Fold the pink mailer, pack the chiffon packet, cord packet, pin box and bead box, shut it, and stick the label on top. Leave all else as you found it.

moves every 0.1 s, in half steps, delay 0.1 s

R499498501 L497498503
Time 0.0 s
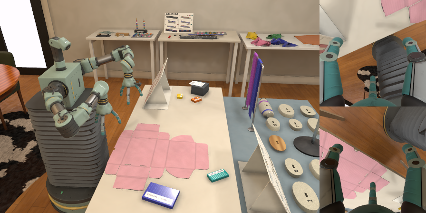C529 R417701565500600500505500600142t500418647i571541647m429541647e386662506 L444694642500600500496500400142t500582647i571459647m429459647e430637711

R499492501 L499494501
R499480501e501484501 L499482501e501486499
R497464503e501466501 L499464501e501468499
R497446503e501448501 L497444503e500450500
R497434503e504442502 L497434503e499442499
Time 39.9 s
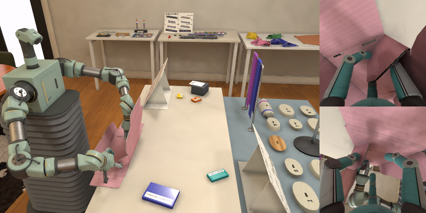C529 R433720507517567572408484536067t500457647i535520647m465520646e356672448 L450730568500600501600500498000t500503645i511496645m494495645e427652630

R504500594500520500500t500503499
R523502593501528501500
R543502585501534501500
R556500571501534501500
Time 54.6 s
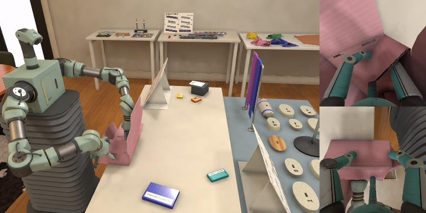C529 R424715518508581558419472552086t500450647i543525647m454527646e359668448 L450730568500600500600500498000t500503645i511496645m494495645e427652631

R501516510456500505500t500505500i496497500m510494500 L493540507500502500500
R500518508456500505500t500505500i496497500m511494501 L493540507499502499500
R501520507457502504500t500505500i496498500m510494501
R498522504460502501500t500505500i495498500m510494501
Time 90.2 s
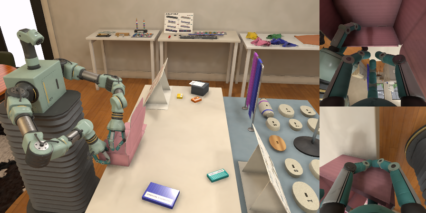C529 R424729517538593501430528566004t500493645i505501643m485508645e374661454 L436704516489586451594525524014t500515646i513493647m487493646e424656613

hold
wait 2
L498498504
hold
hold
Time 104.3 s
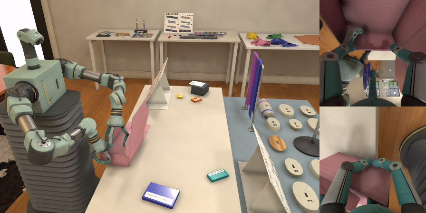C529 R424728517529596500425523562015t500486645i509503643m479507645e377658455 L436702524493585447591526531092t500554647i547473647m453473647e425658622

R515494505495502518500t500487501i513509502m491509501 L488470608489492502500
R517494504495502521500t500494500i507505501m497504500 L485478608490492504500
R515496502495502521500t500489500i511507501m492506501 L485482608491492502500
R517494501495502521500t500495500i506504501m497503501 L484488610491492502500
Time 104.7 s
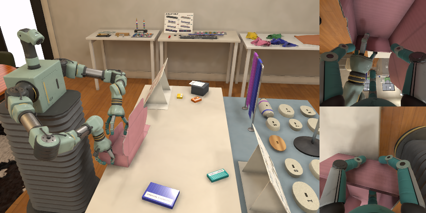C529 R426727518518598498424515563043t500472646i523513646m470517646e381656458 L434697542495581442590529534094t500555647i547473647m452473647e425659642

R514496501493500520500t500492500i508505500m495503500 L485492611491492502500
R515494502495500518500 L483498612490492504500
R513496502495500515500t500494500i506503500 L484500610489492502500
R511498503497500511500t500495500i505503500 L482502611489492502500
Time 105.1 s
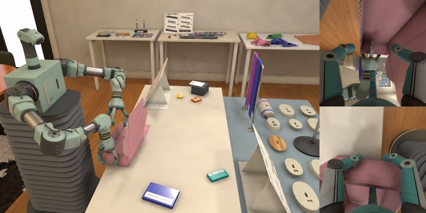C529 R429727517506600495422508563059t500463647i531518646m465520646e387654463 L432695561497578437587532536094t500555647i547473647m452473647e419661663

R508502503497500508500t500495500i505503500m499501500 L484500610489492502500
R507502502497500506500t500496500m498501500 L484500610491492502500
R507504502497500506500 L482502608491492502500
R507502502 L482504608489492502500
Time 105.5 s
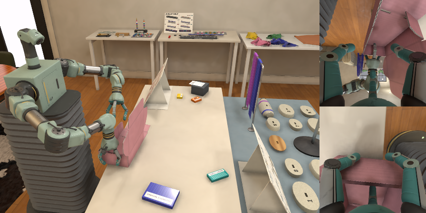C529 R431727518501600493422505562068t500458647i536521646m464521646e390653466 L429696580500574433585536539094t500555647i547473647m452473647e408664683

R506504503498500504500 L481508607486488502500
R504504502498500504500 L484518598484488504500
R503508500 L487544566489490502500
R500514500 L493572534493494501500
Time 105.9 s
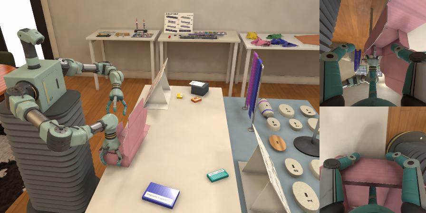C529 R432728518498600491422504562069t500457647i537521646m463521646e392654468 L426698597503568427582540541094t500555647i547473647m452473647e392663700

R500516500 L497596508
R499518499 L499598499
R497518497 L500568497
Rm498501502 L500534497
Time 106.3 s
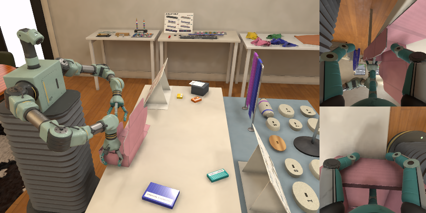C529 R433729519499600493422504562068t500457646i537521646m465521645e392654468 L426713600505566425581541542094t500555647i547473647m452473647e385669703

Rm497501503
hold
Rm496501503
Rm495501503 L499496499
Rm495501504
Rm494501504 L513502494500502500500
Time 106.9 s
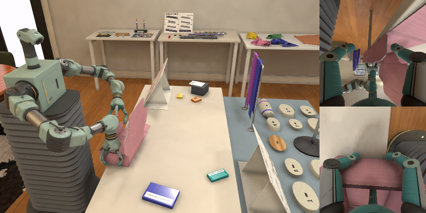C529 R433729519499600494422504562068t500457646i537521646m465521645e391655468 L426716600505567425581541542094t500555647i547473647m452473647e385671702

L536512486500506500500
Rm493501503 L558518477500512500500
Rm492502503 L571516474500514500500
L574510471500514500500
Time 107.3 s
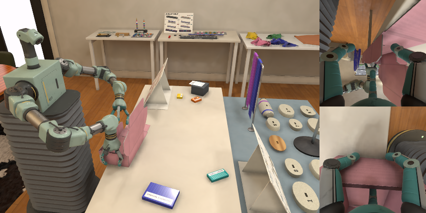C529 R433729519499600494422503562068t500457647i537521646m465521646e391655468 L430717598502566425582541539094t500555647i547473647m452473647e388673699

Rm491502503 L577502468500514500500i501499500
L573496461500516497500t500507500i507496500m494496500
Rm490502503 L567492452500520494500
L550492439500526494500
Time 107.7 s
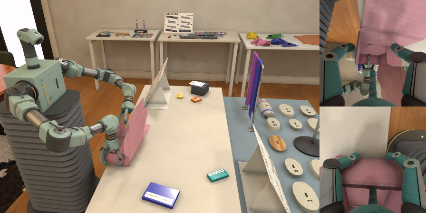C529 R433729519499600494422503562068t500457647i537521646m465521646e391655468 L443719593496566425585541531097t500557647i549472647m451472647e398674688

Rm489502503 L526494428500530494500
L502494417500528494500i499500500
Rt500501500m488503503 L486496413499522496500
Rm487503504 L479494411499514496500i497500501
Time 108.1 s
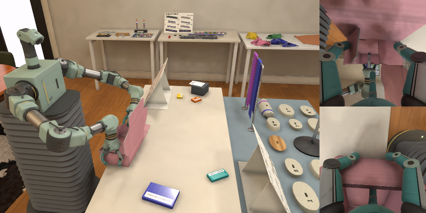C529 R433729519499600494422503562068t500457647i537521646m465521646e391655468 L449718582485566427591539517110t500562647i557469646m447469647e408674675

L474498412i496500501
Rm486503503 L476498417i495499501
Rm486503503 L477498424i494499501
Rm485503503 L484498447i496498500
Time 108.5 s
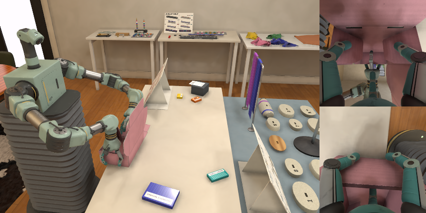C529 R433729519499600494422503562068t500457647i537521646m465521647e391655468 L446717568482567428592537511109t500563647i555470647m447469647e413675665

Rm485503503 L491498470i498497500
L503498519
L518498570i500498500
Rm484503502 L529494615i501499500
